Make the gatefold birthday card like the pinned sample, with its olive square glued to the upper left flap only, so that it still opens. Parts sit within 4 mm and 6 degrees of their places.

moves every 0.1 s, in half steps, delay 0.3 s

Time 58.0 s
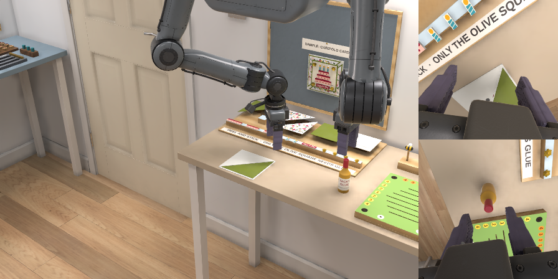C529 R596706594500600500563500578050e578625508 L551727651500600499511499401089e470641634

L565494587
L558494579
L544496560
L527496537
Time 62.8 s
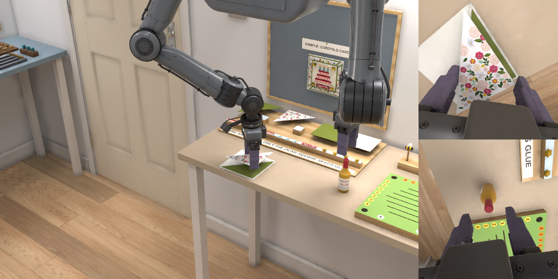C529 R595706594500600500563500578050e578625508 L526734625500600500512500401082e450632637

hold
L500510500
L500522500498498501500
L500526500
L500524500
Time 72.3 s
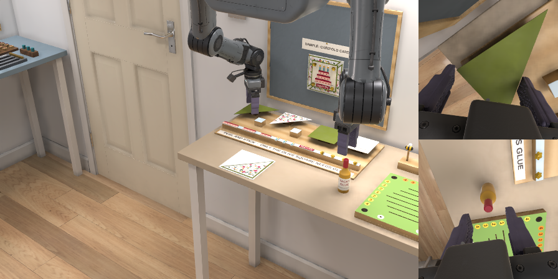C529 R596706594500600500563500578050e578625508 L535735731500600500512500401091e493640664

hold
L499484498
L499466491
L497456476
L492458456
L485474425
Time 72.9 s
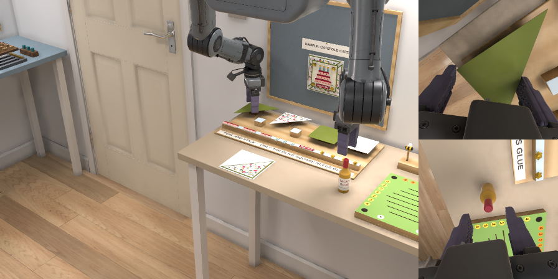C529 R596706594500600500563500578050e578625508 L535731730500600500512500401091e492640661

L482490398
L480500383
L480502383
L478502384
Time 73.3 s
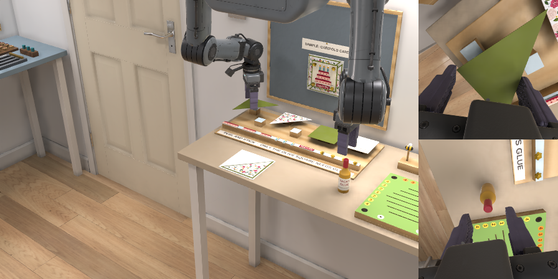C529 R596706594500600500563500578050e578625508 L533725719500600500512500401091e488643650

L480502383e440480422
L479508386
L482514389
L480520395
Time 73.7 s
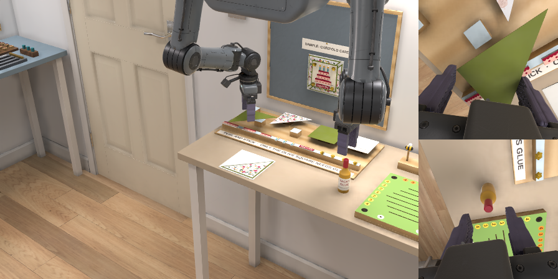C529 R596706594500600500563500578050e578626508 L528725689500600500512500401091e472640626

L481524397
L482528398
L484526404
L488520427
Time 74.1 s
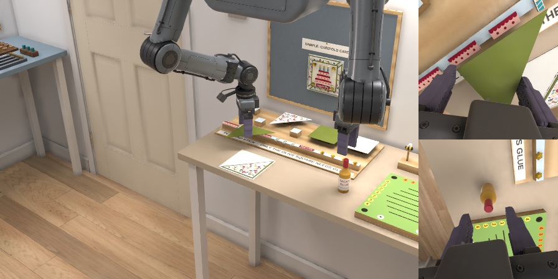C529 R596706594500600500563500578050e578626508 L523729666500600500512500401091e457634620

L492514453
L496506479
L499502494
L500500500
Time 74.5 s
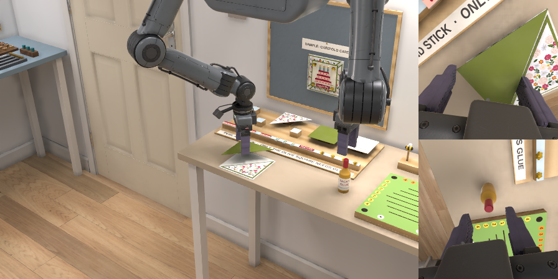C529 R595706594500600500563500578050e578625508 L521734650500600500512500401091e451631621

hold
L500502500
L499510503
L499520503
L501524502
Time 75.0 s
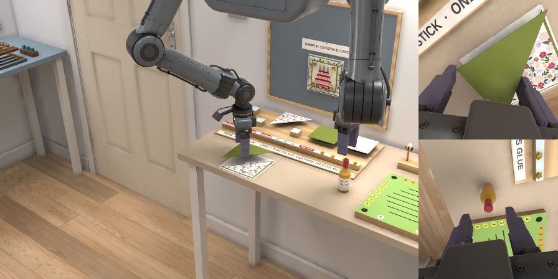C529 R596706594500600500563500578050e578625508 L521734648500600500512500401091e450630621

L500524500
L498518501
L500512500500500500503
L500508500
